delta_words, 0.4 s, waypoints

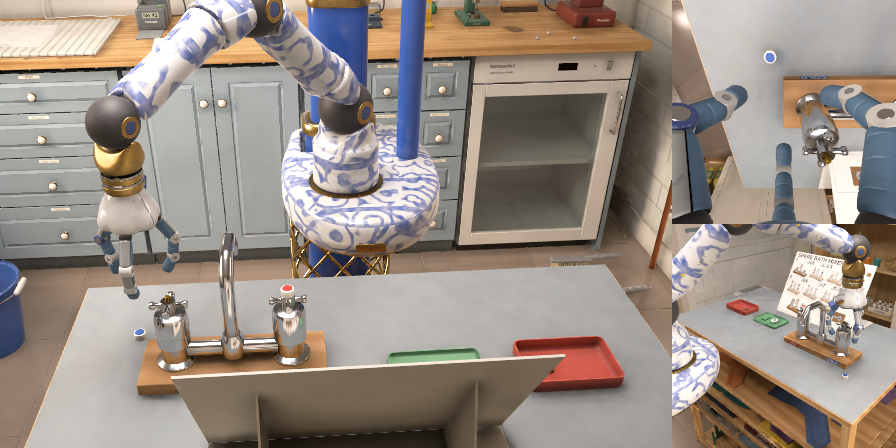R -314 626 914, -1 100 -1, 89 0 -45, 75, tips 0 -46 147, 40 23 147, -40 23 147. Base. Camera 1616, 0 51 86, 100 1 0

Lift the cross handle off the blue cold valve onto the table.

R right 45 up 30 near 42 ccw 1 open 1t500500500i500500500m500500500 B500500500
